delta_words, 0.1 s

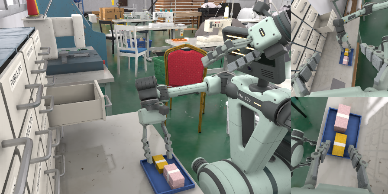R 42 480 640, 17 87 -47, -94 0 -33, 57. L 183 161 582, -64 61 46, 72 29 63, 116. Camera 519, 0 39 92, 100 1 0

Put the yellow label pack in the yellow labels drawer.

R right 1 down 7 near 4 tipaway 0 close 40 L right 0
